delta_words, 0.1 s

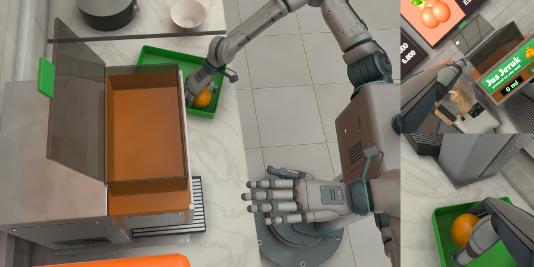R 54 1210 647, 15 99 0, -88 13 -46, 89, tips 15 -4 122, 21 99 121, 4 100 123, -12 100 119, -28 98 100. L 189 747 175, -47 88 0, 88 47 0, 27, tips 56 -103 74, 27 -140 92, 4 -150 97, -17 -141 92, -40 -120 81. Camera 1252, 4 92 39, 100 -4 0

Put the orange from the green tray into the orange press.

R right 0 tipaway 0 close 1t500502500i500498501m500498500r500498500l500498501 L right 0 close 1t500500500i500500500m500500500r499500500l500500500
